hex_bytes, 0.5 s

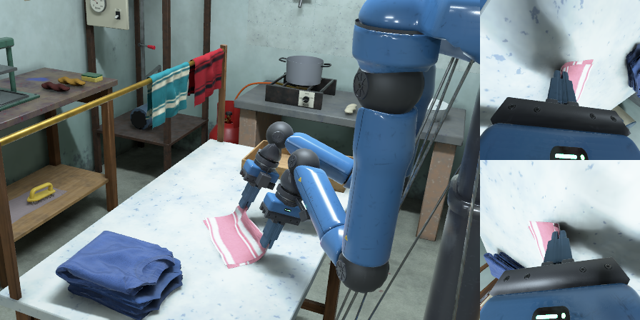R 47 711 1351, -39 92 -11, 88 40 24, 2. L 101 710 1150, -34 94 -8, -90 -35 -25, 2. Base. Camera 759, 2 39 92, 100 -5 0

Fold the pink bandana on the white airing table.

8049D883E700787829FFF80D63985F9C97947DDFFF800800800
